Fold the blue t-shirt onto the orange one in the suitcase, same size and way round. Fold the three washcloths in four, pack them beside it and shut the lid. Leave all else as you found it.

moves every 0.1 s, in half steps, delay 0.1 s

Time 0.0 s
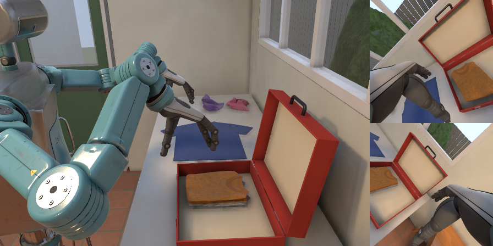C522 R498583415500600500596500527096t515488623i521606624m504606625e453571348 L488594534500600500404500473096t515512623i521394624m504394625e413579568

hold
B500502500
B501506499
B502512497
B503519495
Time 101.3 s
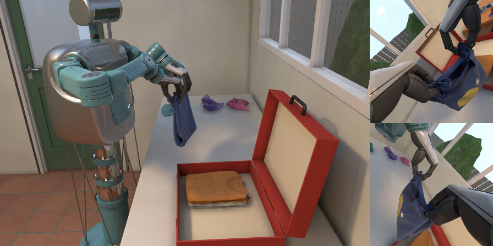C522 R486599548515598510581482555001t518541622i520558625m504557625e434559460 L493599581516598492411517543002t514459622i522441625m504442625e481593656

B520436523
B519438522
B518440522
B518443521
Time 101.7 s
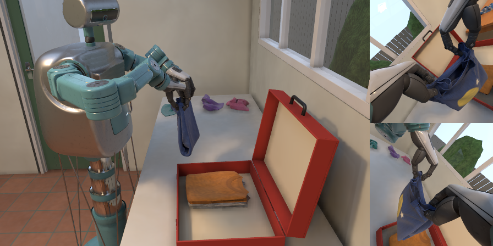C522 R492599525514598511577482561001t518541622i520558625m504557625e446559435 L496599559516598493408517536002t514459622i522441625m504442625e479593633

B517447519
B515451518
B514454517
Ri500486494 B512458515
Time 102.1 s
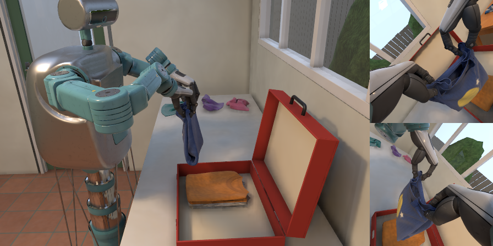C522 R498599508513598512574482565001t518541622i520558625m504557625e457559415 L500599542516598494407517531002t514459622i522441625m504442625e479593615

B511463513
B510468511
B508473510
B506478508
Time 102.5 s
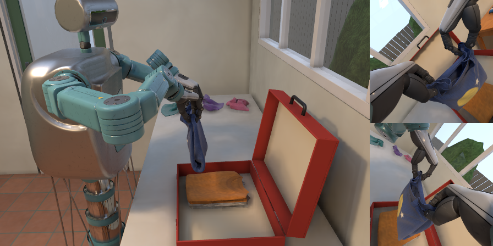C522 R502599497513598513571482568001t518541622i520558625m504557625e464559402 L503599531516599495405517528002t514459622i522441625m504442625e479593603

B505483506
B504488504
B502494503
hold
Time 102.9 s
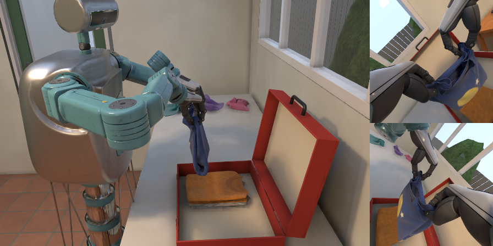C522 R504599492512598513571482569001t519541622i520558625m504557625e467559397 L505599527517599495405517526002t514459622i522441625m504442625e479593598

hold
hold
hold
hold
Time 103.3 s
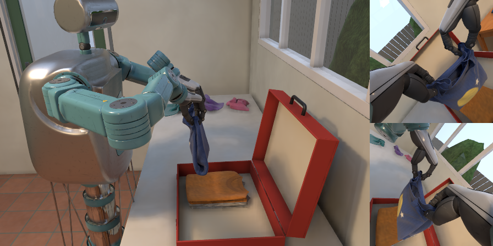C522 R504599493512598513570482569001t519541622i520558625m504557625e467559398 L504599527517598495405517526002t514459622i522442625m504442625e479593598

hold
hold
R500500500 L500500500
hold
